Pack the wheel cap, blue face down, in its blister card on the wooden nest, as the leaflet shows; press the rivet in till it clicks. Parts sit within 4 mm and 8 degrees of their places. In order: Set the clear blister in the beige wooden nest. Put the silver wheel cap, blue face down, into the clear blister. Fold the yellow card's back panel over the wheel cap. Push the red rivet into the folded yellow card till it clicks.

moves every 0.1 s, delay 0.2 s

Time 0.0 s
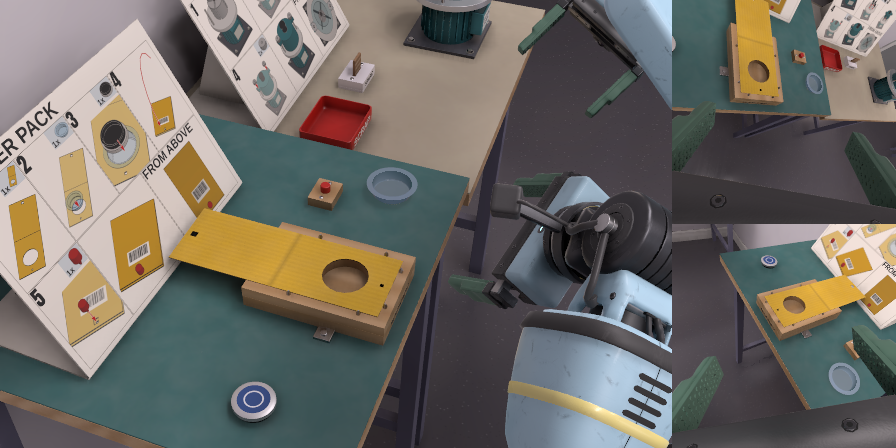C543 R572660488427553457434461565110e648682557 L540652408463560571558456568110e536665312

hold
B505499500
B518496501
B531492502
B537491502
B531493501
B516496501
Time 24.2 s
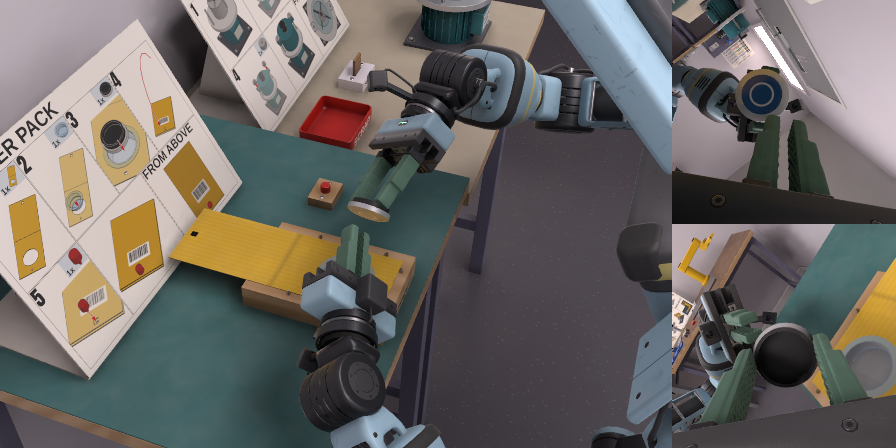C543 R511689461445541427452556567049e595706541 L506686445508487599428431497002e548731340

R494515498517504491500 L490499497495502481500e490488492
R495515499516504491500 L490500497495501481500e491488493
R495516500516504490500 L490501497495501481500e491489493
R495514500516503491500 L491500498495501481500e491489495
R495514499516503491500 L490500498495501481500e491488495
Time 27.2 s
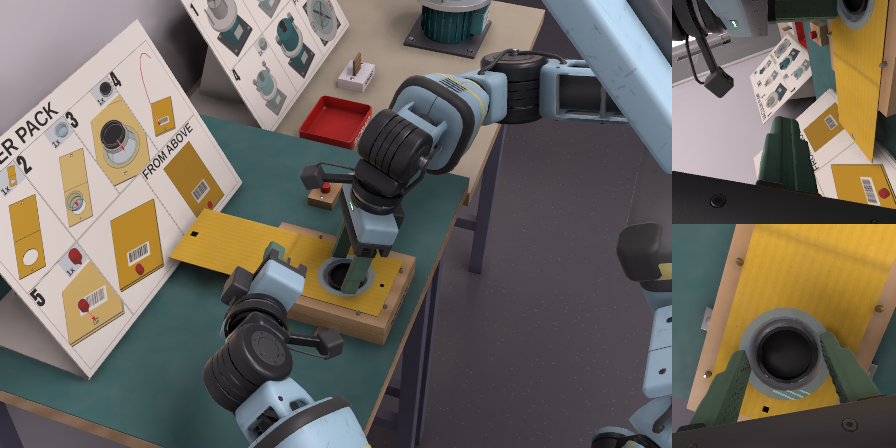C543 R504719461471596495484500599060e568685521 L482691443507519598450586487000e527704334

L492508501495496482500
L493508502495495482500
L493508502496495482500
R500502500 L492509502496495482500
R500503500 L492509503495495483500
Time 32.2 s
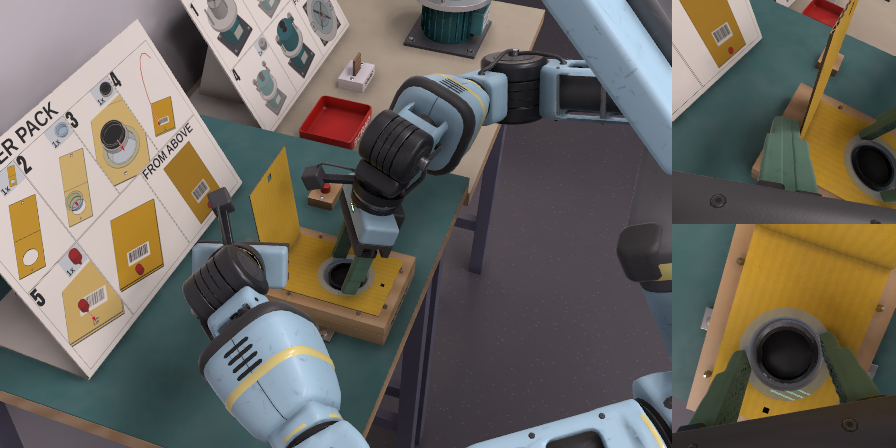C543 R504719461471596496484500599060e568685521 L474704459505553585600500494000e514683349

R527482532500507501500 L511502496
R526486542500508501500 L516505495
R521490548500508501500 L521509494
R505495550500508501500 L526514495
R487500550500508500500 L527517497
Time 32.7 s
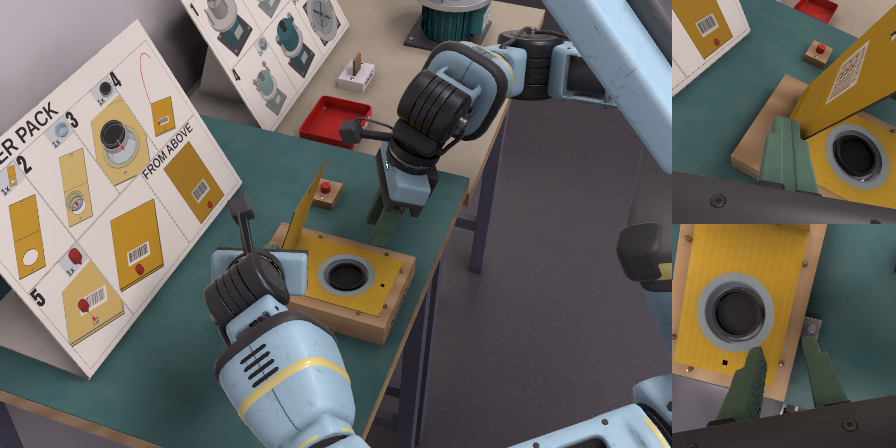C543 R516711475468595499495500600032e575683533 L481706457505553585600500494000e515683343

R473504548500508500500 L524520500
R467505544500508501500 L520520502
R467506542500508502500 L514517501
R469505538500507502500 L508512500
R476504528501505501500 L503507500
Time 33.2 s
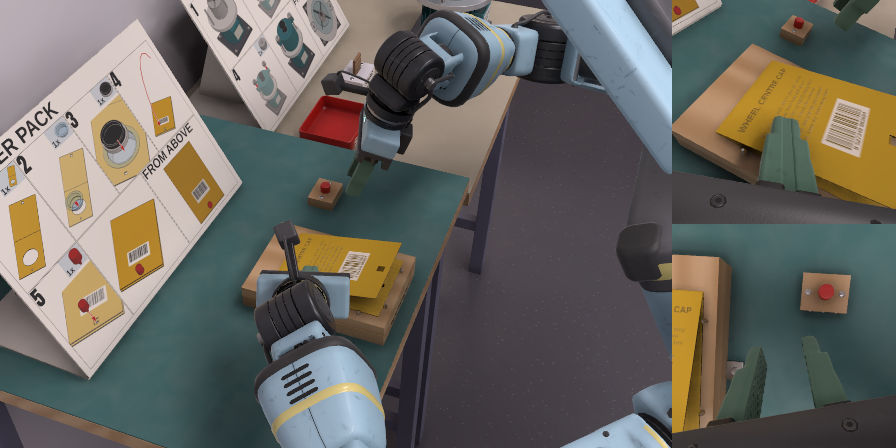C543 R506711501467594503510500599032e584683543 L493715456505553585600500494000e518686337

R484502518501503501500
R492501509
R497500503500501501500
hold
hold
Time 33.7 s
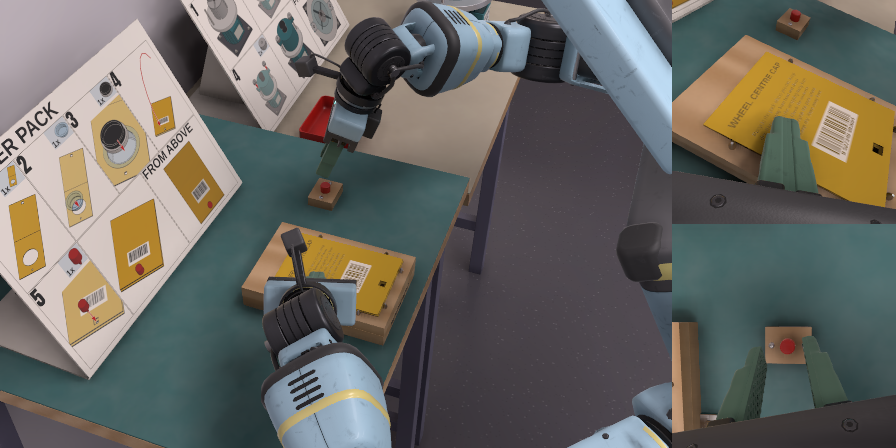C543 R498713512466594506517500599032e583682542 L495717456505553585600500494000e519687337

hold
hold
R500508500
R500515500
R501519500
R501519500
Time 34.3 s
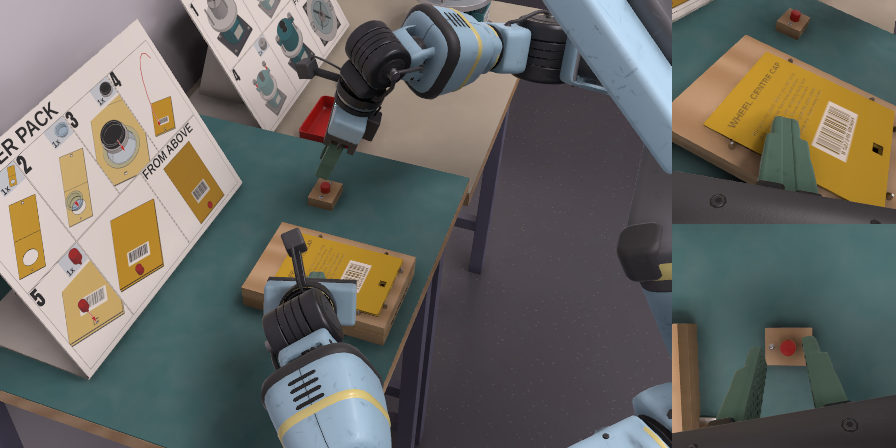C543 R498715512466594506517500599032e583682542 L495717456505553585600500494000e519687337

R500518500
R500515500
R500510500
hold
hold
